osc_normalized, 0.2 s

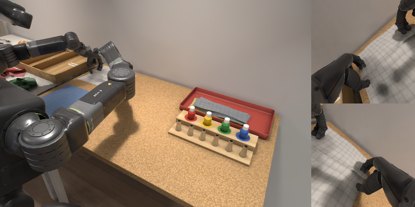R 702 77 821, 0 0 -100, 100 7 0, 42, tips 15 18 125, 24 76 125, 6 75 126, -10 40 66, -22 39 59. L 697 279 820, 0 0 -100, -100 7 0, 42, tips 15 -19 125, 24 -75 125, 6 -75 126, -10 -40 66, -22 -39 59. Base. Camera -99 -628 1380, 71 43 -56, 54 -84 3

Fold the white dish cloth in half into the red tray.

[0.001, 0.001, -0.025, 0.000, 0.000, 0.000, 0.13, 0.000, 0.000, 0.000, 0.000, 0.000, 0.000, 0.000, 0.000, 0.000, 0.000, 0.000, 0.000, 0.000, 0.000, 0.000, 0.002, 0.000, -0.028, 0.000, 0.000, 0.000, 0.13, 0.000, 0.000, 0.000, 0.000, 0.000, 0.000, 0.000, 0.000, 0.000, 0.000, 0.000, 0.000, 0.000, 0.000, 0.000, 0.000, 0.000, 0.000]
